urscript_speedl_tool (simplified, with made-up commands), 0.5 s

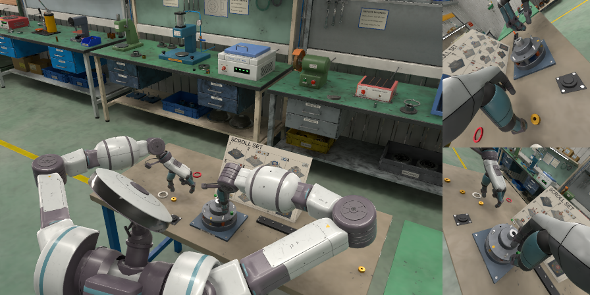R 12 964 1198, 0 100 0, -2 0 100, 17, tips 22 39 153, 33 76 155, 9 77 155. L -186 1044 1422, 4 100 7, -98 2 21, 48, tips 21 -9 153, 22 -101 151, 9 -55 93. Base. Camera 1104, 0 50 87, 100 0 0

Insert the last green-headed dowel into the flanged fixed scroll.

right: speedl(in_tool([0.000, 0.000, 0.000, 0.00, 0.00, 0.00]), a=5)
right: rq_move(219)
right: set_thumb([0.000, 0.000, 0.000])
right: set_index([0.000, 0.000, 0.000])
right: set_middle([0.000, 0.000, 0.000])
left: speedl(in_tool([-0.063, -0.201, 0.039, 0.04, -0.11, 0.37]), a=5)
left: rq_move(190)
left: set_thumb([0.004, -0.022, -0.035])
left: set_index([0.004, 0.010, -0.017])
left: set_middle([0.000, 0.000, 0.000])
set_base([0.000, 0.000, 0.000])
